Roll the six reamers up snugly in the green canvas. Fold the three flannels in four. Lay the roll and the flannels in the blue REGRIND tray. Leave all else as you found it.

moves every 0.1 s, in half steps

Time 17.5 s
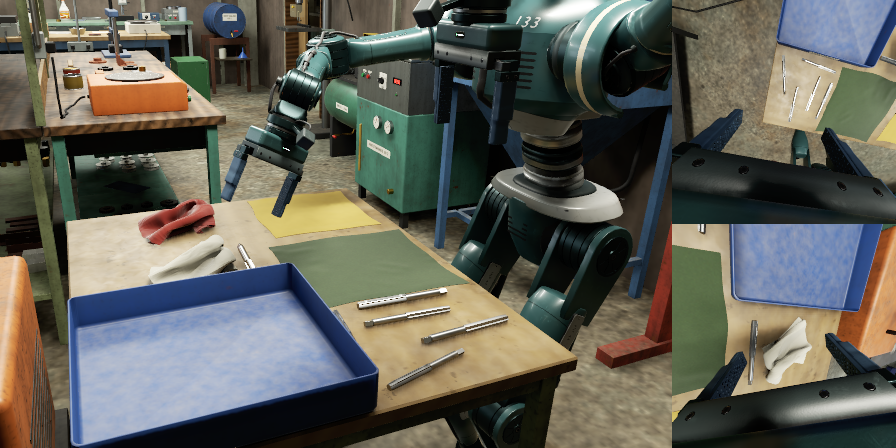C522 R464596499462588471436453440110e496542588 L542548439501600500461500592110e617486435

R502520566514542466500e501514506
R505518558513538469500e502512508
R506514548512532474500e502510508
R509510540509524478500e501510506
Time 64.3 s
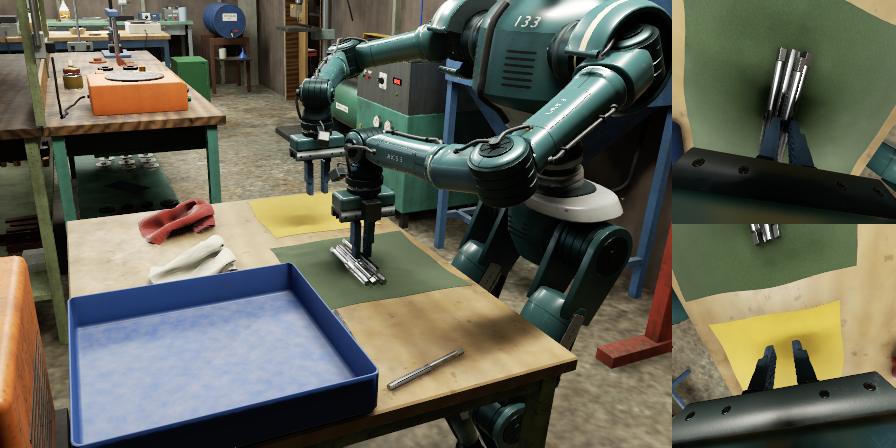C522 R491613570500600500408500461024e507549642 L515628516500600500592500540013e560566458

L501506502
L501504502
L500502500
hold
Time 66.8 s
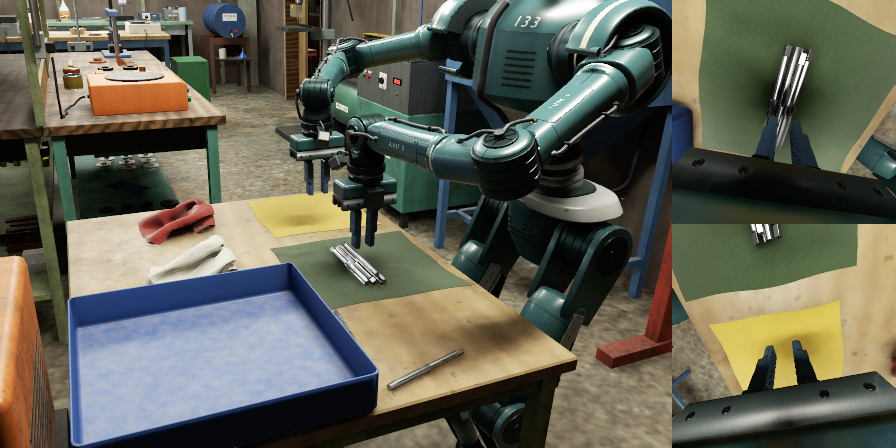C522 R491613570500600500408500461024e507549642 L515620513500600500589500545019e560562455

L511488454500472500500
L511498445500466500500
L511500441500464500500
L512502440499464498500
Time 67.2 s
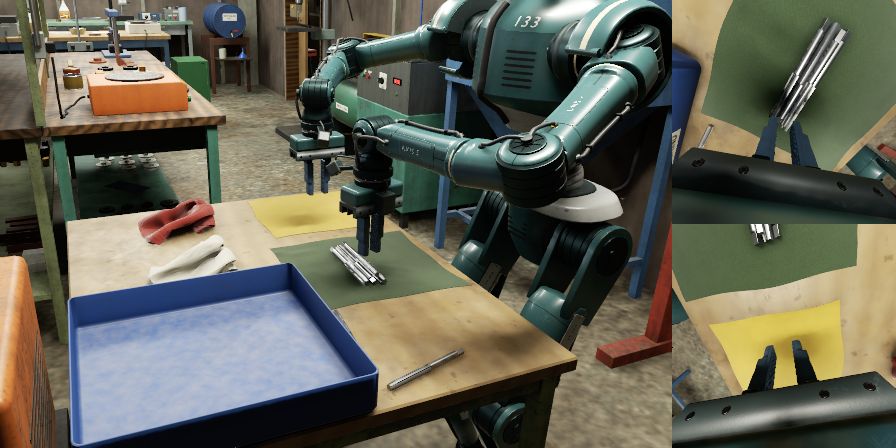C522 R491613570500600500408500461024e507549642 L518620501500600500575500566019e567562447

L512502440500464500500
L511502441500464500500
L511502441500464500500
L511502441502464499500
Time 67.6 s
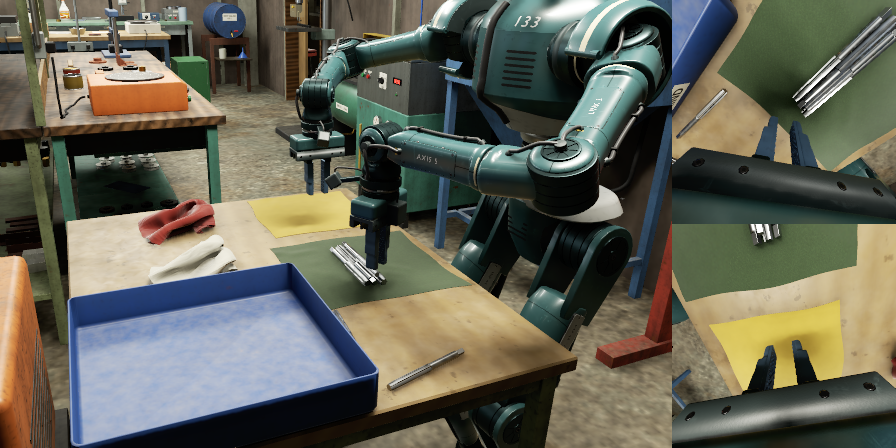C522 R491613570500600500408500461024e507549642 L521620489500600500555500584019e575562440

L512502440500464500500
L512500440500464500500e536490473
L513502442500464500500e534486474
L511500441500464500500e535488476
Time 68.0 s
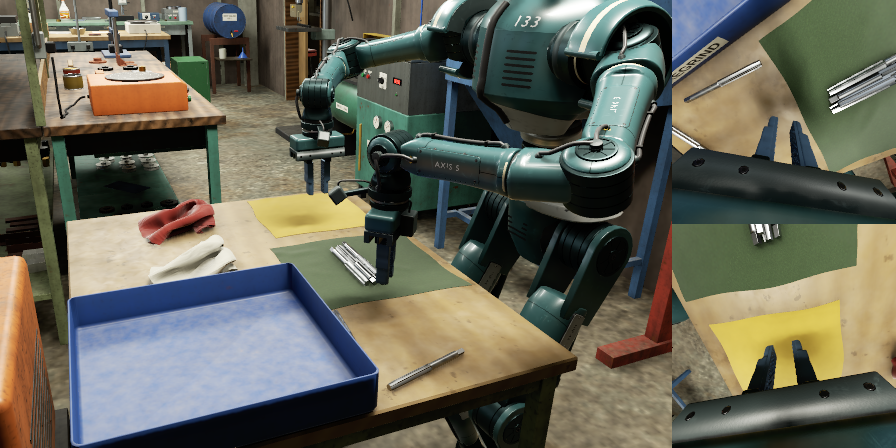C522 R491613570500600500408500461024e507549642 L523620476500600500531500595019e583560434

L512502440499464498500
L512502440499464498500
L512502440500464500500
L511500441500464500500
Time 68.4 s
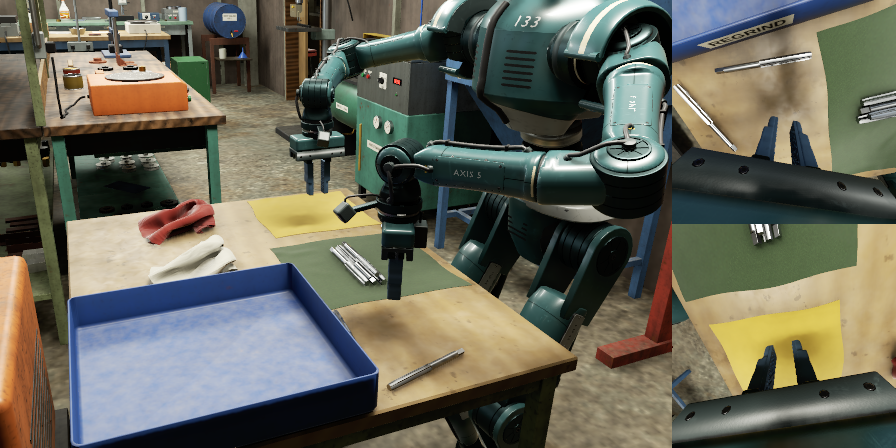C522 R491613570500600500408500461024e507549642 L526620463500600500504500600019e591559430

L512500440500464500500
L512502440500464500500
L512502440500464500500
L513502442500464500500
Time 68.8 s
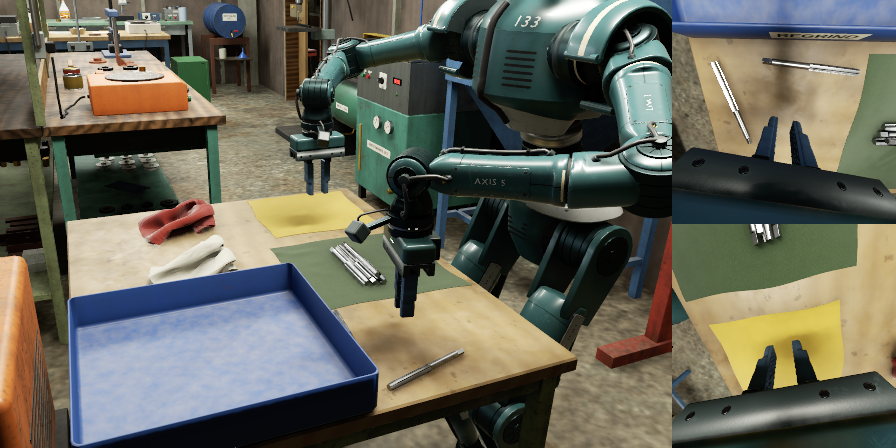C522 R491613570500600500408500461024e507549642 L529620452500600500481500598019e598558427

L511502441500462500500
L511502441500462500500
L511500441500464500500
L512502445500468500500
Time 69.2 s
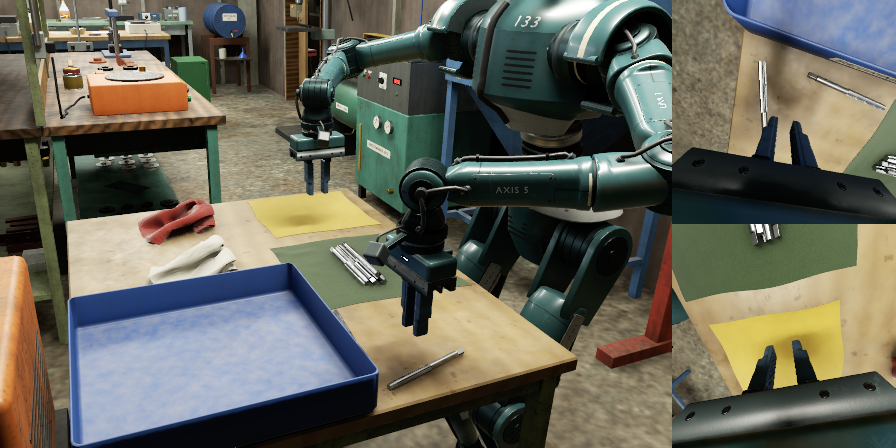C522 R491613570500600500408500461024e507549642 L531621438500600501452500588019e603556426

L512508449500470500500
L508518462498476501500
L504526478498486501500
L502530490500494500500
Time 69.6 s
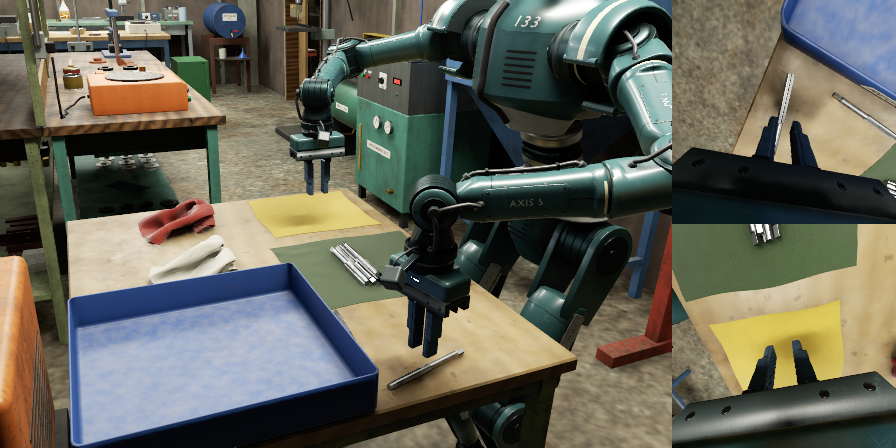C522 R491613570500600500408500461024e507549642 L533625431500600500439500580019e606556425

L501528497
L500518500
L500508500e497496499
L500504500
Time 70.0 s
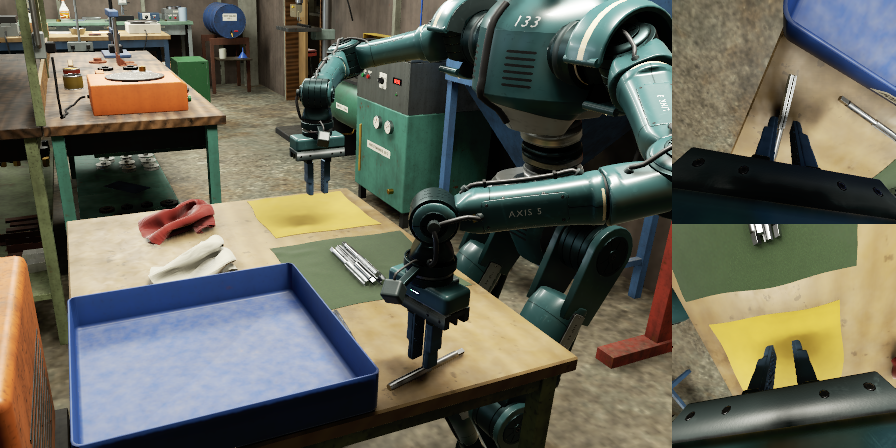C522 R491613570500600500408500461024e507549642 L533628431500600500439500579019e606557426

hold
hold
hold
hold
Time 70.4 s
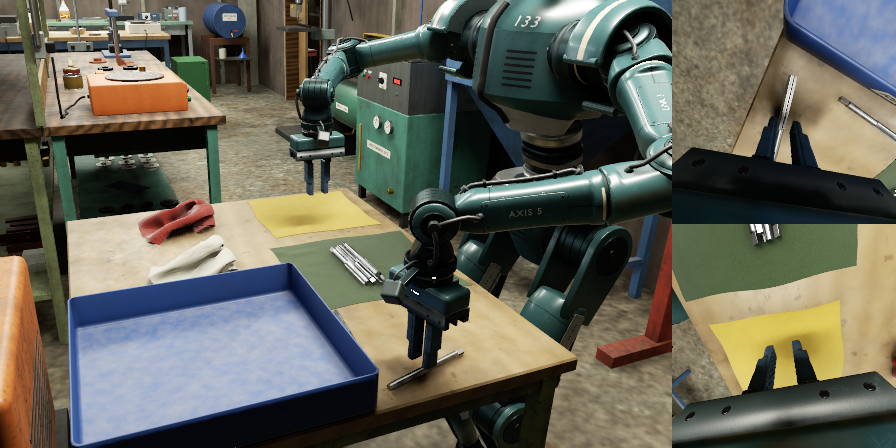C522 R491613570500600500408500461024e507549642 L533628431500600500439500579019e606557426

hold
hold
hold
hold
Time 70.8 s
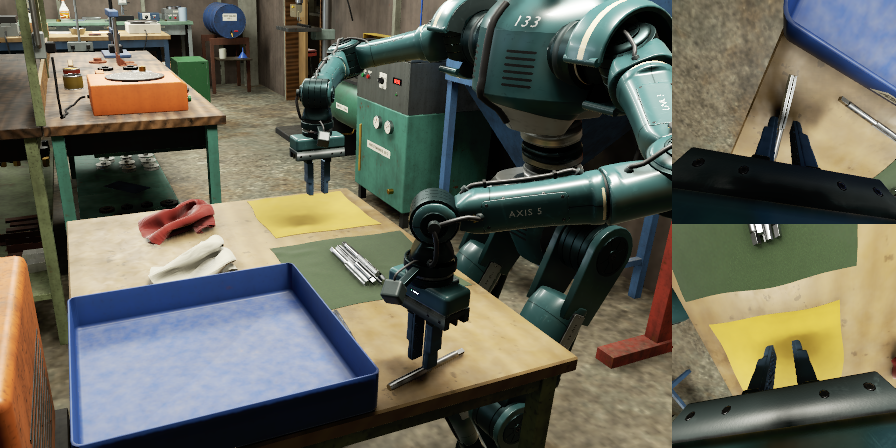C522 R491613570500600500408500461024e507549642 L533628431500600500439500579019e606557426

hold
hold
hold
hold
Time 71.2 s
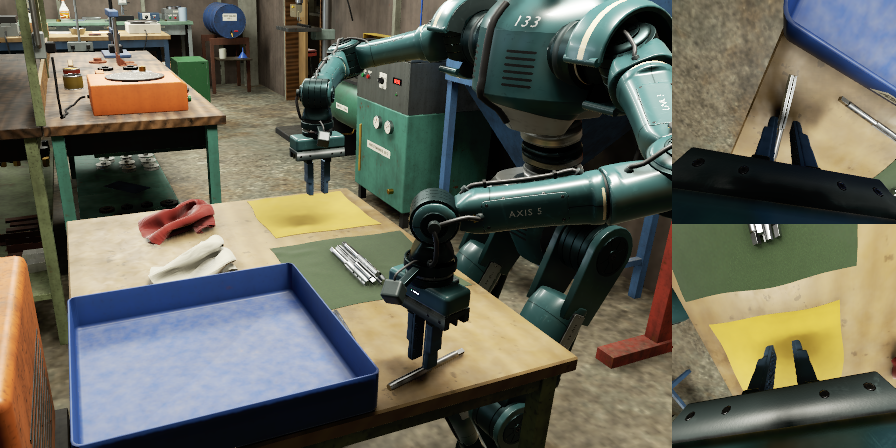C522 R491613570500600500408500461024e507549642 L533628431500600500439500579019e606557426

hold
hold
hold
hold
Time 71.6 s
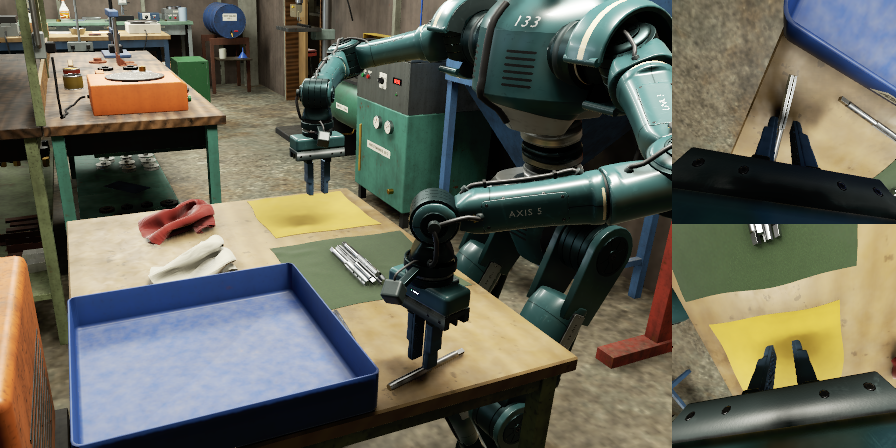C522 R491613570500600500408500461024e507549642 L533628431500600500439500579019e606557426

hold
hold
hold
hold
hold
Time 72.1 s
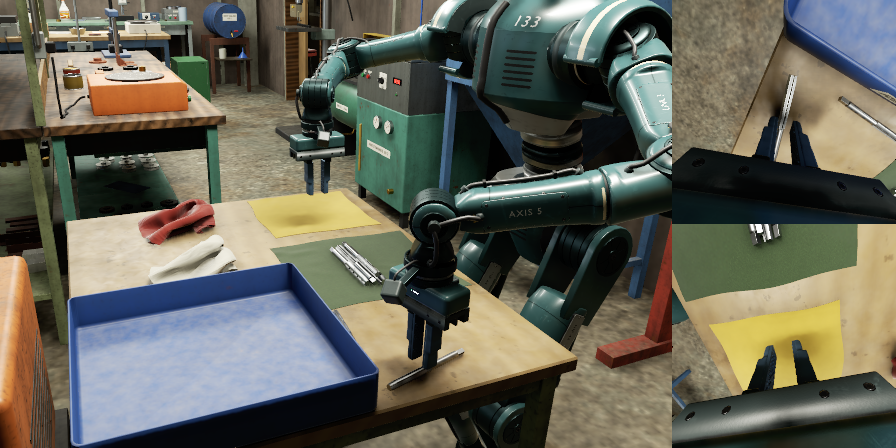C522 R491613570500600500408500461024e507549642 L533628431500600500439500579019e606557426

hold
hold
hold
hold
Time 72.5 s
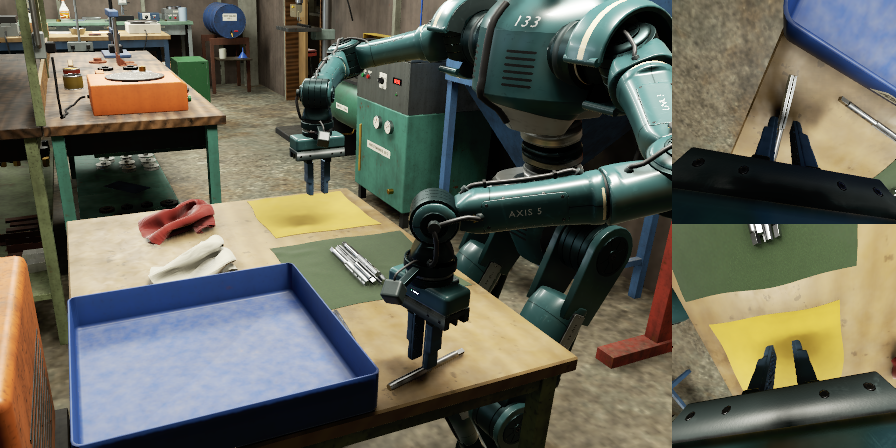C522 R491613570500600500408500461024e507549642 L533628431500600500439500579019e606557426

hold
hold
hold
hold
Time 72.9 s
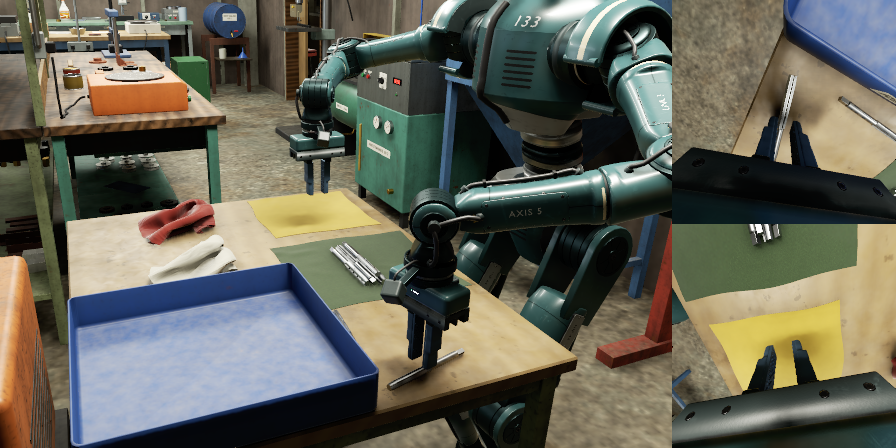C522 R491613570500600500408500461024e507549642 L533628431500600500439500579019e606557426

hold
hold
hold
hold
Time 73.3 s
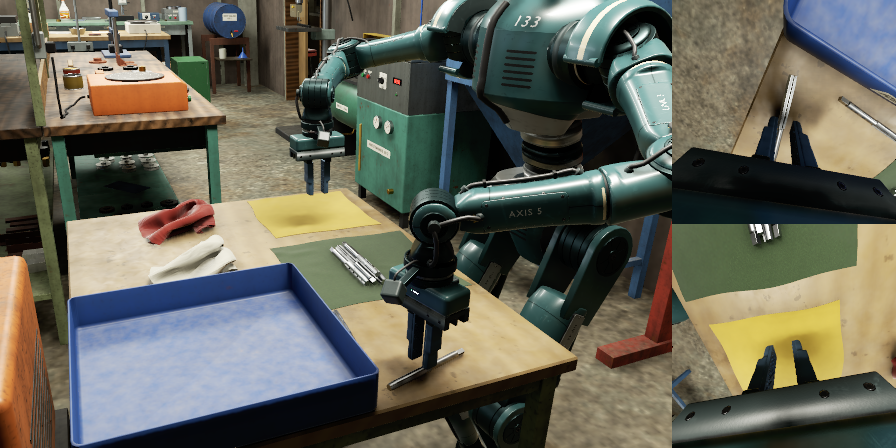C522 R491613570500600500408500461024e507549642 L533628431500600500439500579019e606557426

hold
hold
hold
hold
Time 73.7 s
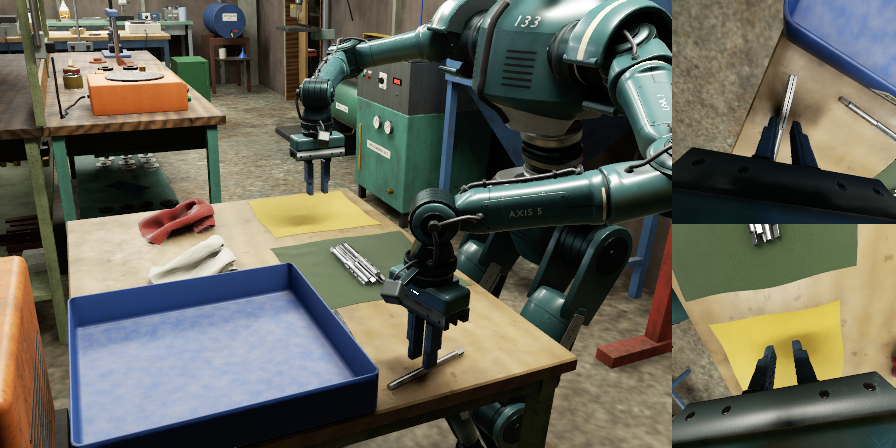C522 R491613570500600500408500461024e507549642 L533628431500600500439500579019e606557426

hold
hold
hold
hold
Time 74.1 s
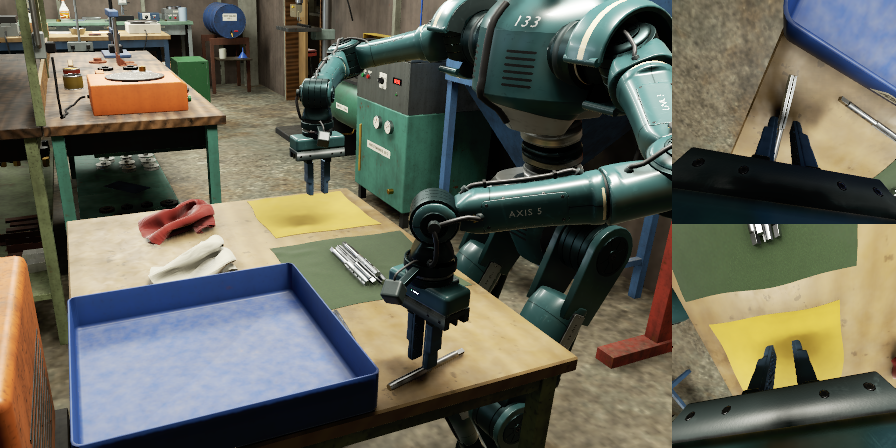C522 R491613570500600500408500461024e507549642 L533628431500600500439500579019e606557426

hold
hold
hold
L500502500500500500507
L500508500
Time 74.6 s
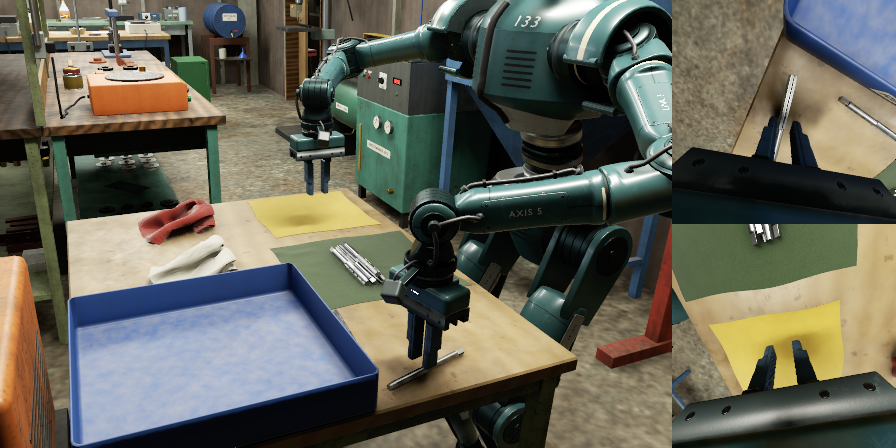C522 R491613570500600500408500461024e507549642 L533628431500600500439500579019e606557426

L500516500
L500520500
L498516501
L498510501
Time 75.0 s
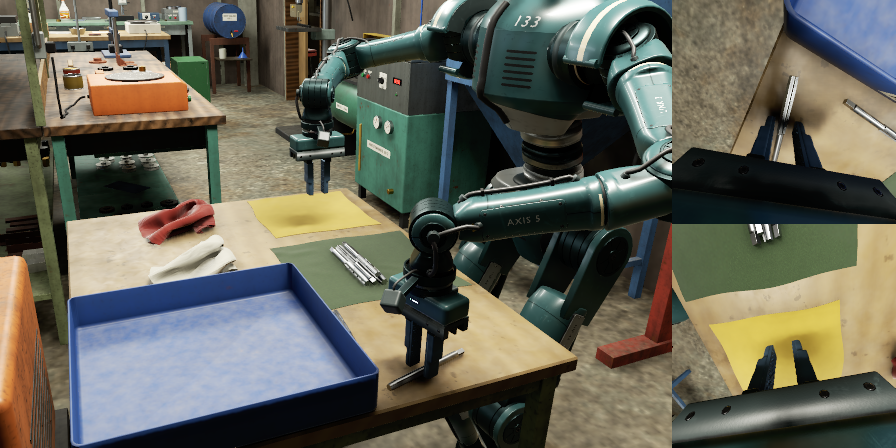C522 R491613570500600500408500461024e507549642 L533632431500600500439500579026e605559426

L500504500
hold
hold
L500500500500500500474
hold
